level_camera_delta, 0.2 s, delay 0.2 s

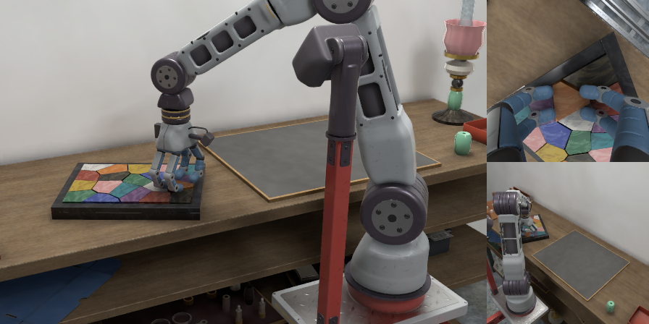R -135 587 1290, 1 100 -1, -49 0 -87, 35, tips 19 -27 131, 18 24 131, -18 25 131, -18 -26 131. Camera 620, 0 38 93, 100 -1 0

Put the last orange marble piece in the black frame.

R500500500500500500509t500497500i500506500m500505500r500497500
